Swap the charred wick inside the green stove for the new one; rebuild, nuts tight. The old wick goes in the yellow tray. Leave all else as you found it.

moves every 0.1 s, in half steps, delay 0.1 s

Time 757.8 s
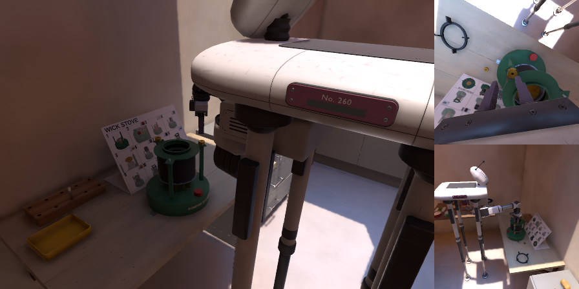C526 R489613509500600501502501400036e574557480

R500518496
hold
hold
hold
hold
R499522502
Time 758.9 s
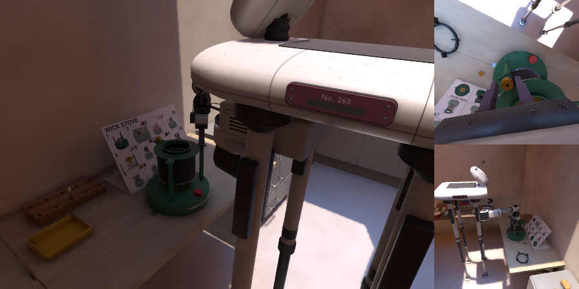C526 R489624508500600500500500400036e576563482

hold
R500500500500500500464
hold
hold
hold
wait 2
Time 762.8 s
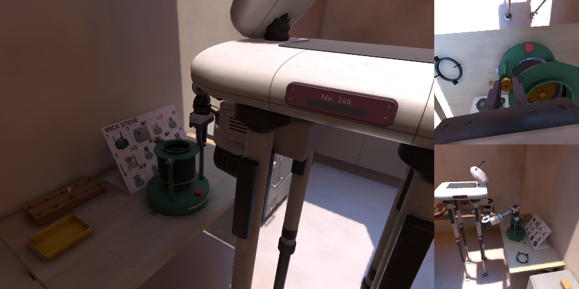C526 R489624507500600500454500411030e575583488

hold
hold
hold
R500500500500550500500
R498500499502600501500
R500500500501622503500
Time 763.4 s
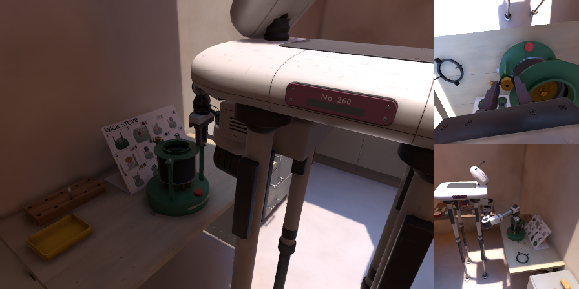C526 R489624508501600500443500418032e575582488

R500500500499624502500
R500500500499624502500
R500500500500624500500e502458489
R500500500502624501500
R500500500502624501500
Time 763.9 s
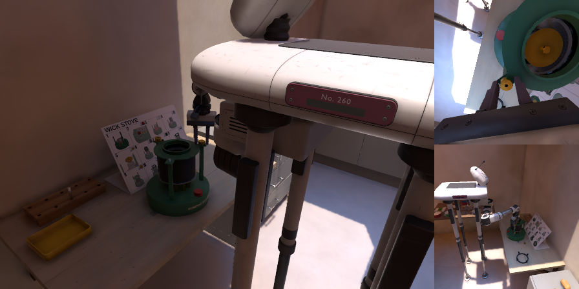C526 R489625508500600500401500515032e576574486

R500500500499624502500
R500500500499624502500
R500500500501624503500
R500500500502624501500
R500500500500626500500e499484494
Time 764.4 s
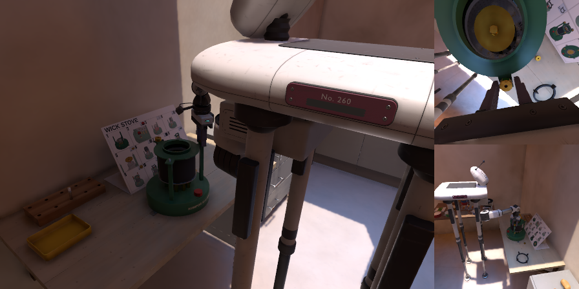C526 R489625508500600500470500596032e576563482

R500498500500626500500e498492499
R500500500501624503500e501512503
R500500500502624501500
R498500499499624502500e499504502
R500498500500624500500e500498500
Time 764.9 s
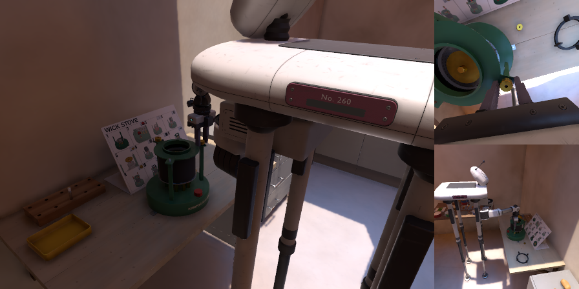C526 R489625507500600500574500568032e575561481

R500500500500624500500e499502502
R500500500500624500500e500500500
R500500500502624501500e502504501
R500500500502624501500e502504501
R500500500499624502500
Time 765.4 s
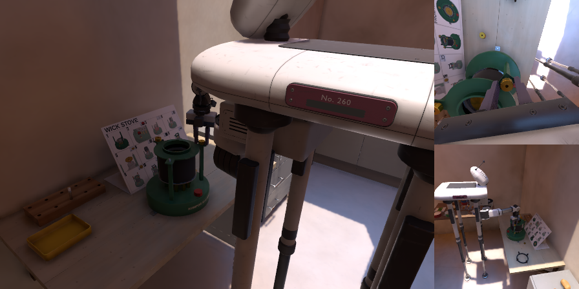C526 R489624507500600500593500463032e575561482

R500502500499616502468e500500500
R500500500500576500500e501514506
R500500500500530500500
hold
R500500500
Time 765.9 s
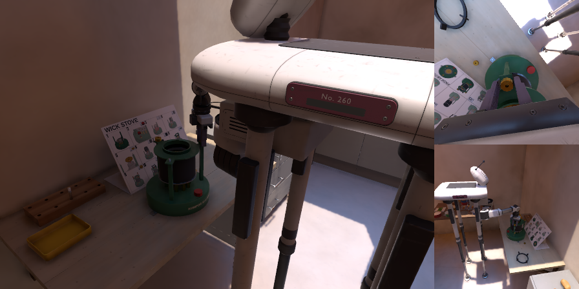C526 R489624507500600500540500408032e575562482

hold
R499500502500492500500
R499500502500450500500
R499500502500404500500
R499500502500380500500
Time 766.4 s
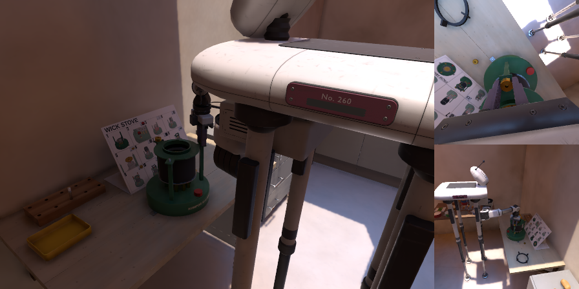C526 R489624507500600500552500414024e576563482

R499500502501374498500e500544514
R499500502501374498500
R500500500500374500500
R500500500500374500500
R500500500501376498500
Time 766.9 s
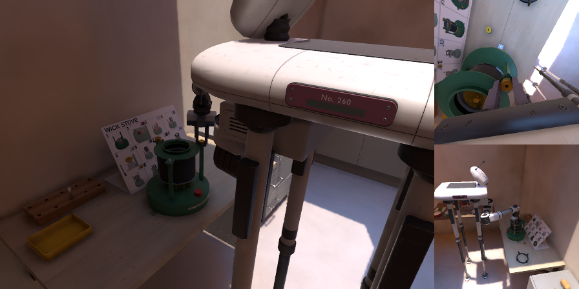C526 R489624507500600500600500508024e576573485

R500500500501376498500
R500500500501376498500e499504502
R502500501501376498500
R502500501501376498500
R502500501501374498500e501494498
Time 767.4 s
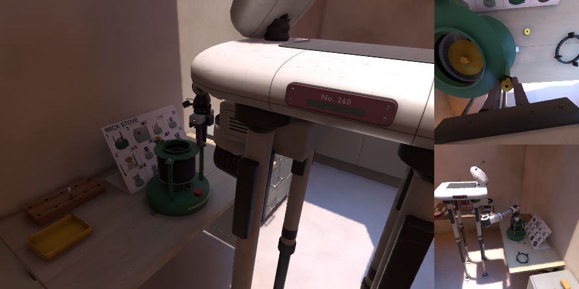C526 R489624507499600500536500593024e576579487

R502500501501374498500e499482497
R502500501501376498500
R501500503501376498500e499502502
R501500503501376498500e498488499
R501500503501376498500
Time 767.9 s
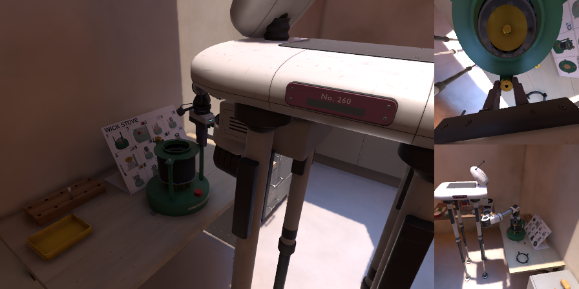C526 R489624507500600500431500573024e576579487

R501500503501376498500e504494498
R501500503501384498510e502486497
R501500503501426498507
R501500503501470498500
hold
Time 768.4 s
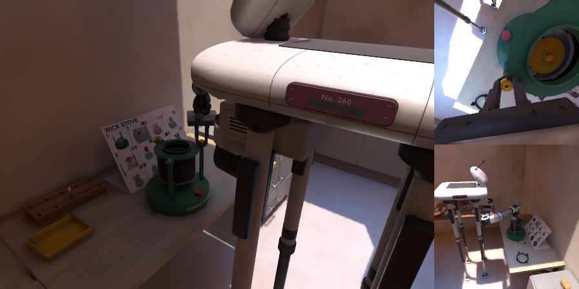C526 R489624507500600500401500483027e576578487

hold
hold
hold
R500500500500548500500
R500500500501594503500
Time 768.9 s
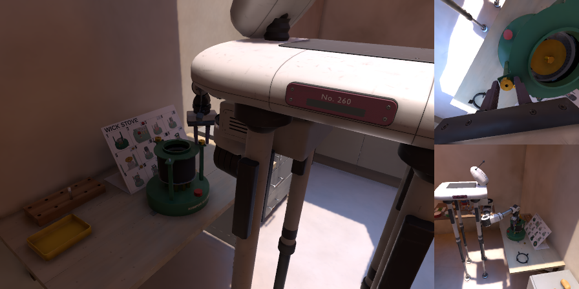C526 R489624507501600500402501481031e576578487

R500500500501616503500
R500500500500616500500
R500500500500616500500
R500500500502616501500
R500500500501618503500
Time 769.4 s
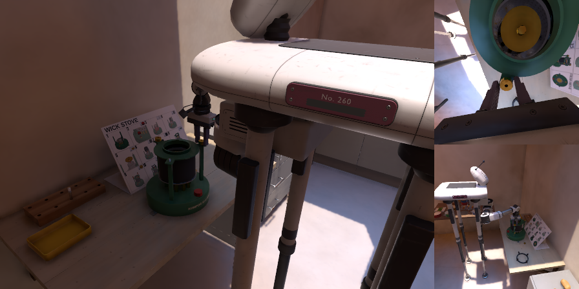C526 R489624507501600500428500569031e576570485

R500500500499618502500
R500500500499616502500
R500500500500616500500e497478493
R500500500502616501500e498490496
R500500500502616501500e499494497
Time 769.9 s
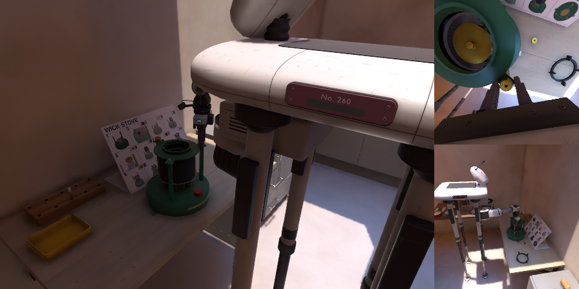C526 R489624507500600500524500597031e575561482

R500500500500616500500e502502501
R500500500499618502500
R497500501501618503500e502506501
R500498500500616500500e499502502
R500500500500616500500e500510504
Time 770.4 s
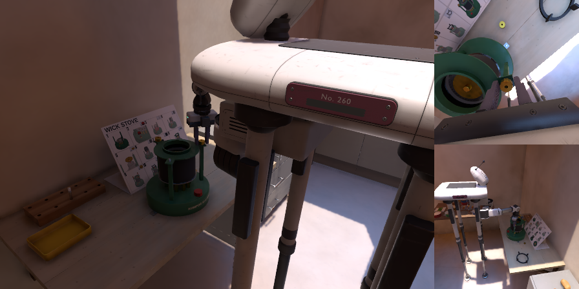C526 R489624507500600500597500526031e575560481

R500500500500616500500e500500500
R498500499500616500500e499500502
R500500500500618500500e499500502
R500500500502618501500
R500500500502608501468
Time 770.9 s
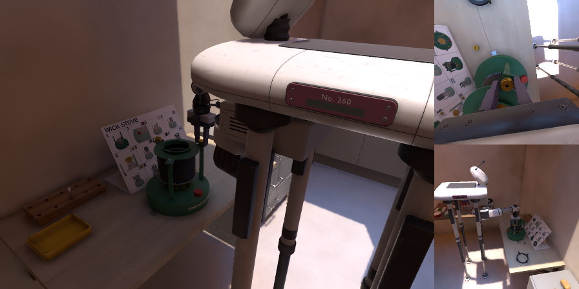C526 R489624507500600500571500429031e575561482

R500500500500570500500
R500500500
Re503508502
R501500503500492500500
R501500503500450500500
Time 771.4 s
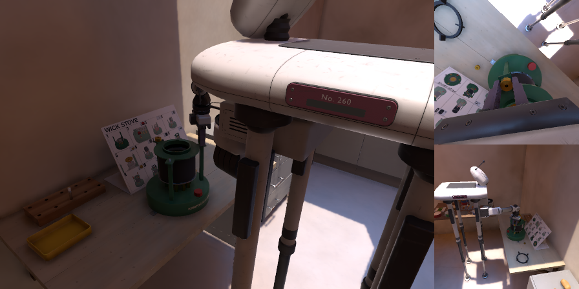C526 R489624507500600500526500403024e574556480

R501500503500404500500
R501500503500380500500
R501500503498374499500
R501500503498372499500
R501500503501372498500e503546514
